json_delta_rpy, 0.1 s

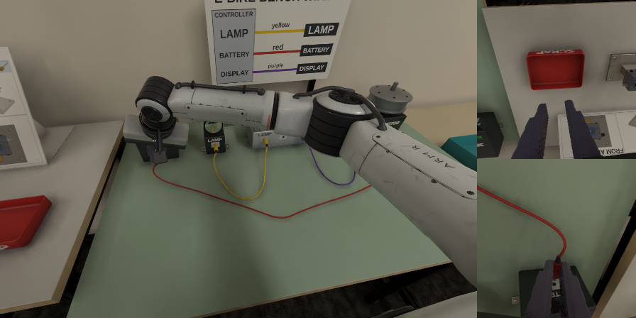R 615 86 53, 42 25 -87, 9 95 31, 11. L 439 401 257, 42 0 -91, 0 100 0, 26. Base. Head -16 44. Camera 149 -23 451, 69 -20 -69, -28 -96 0

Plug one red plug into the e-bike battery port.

{"right": {"position": {"x": 3.2, "y": 0.1, "z": -1.1}, "rotation": {"roll": 0.0, "pitch": 0.2, "yaw": -0.1}, "grip": 0.00}}
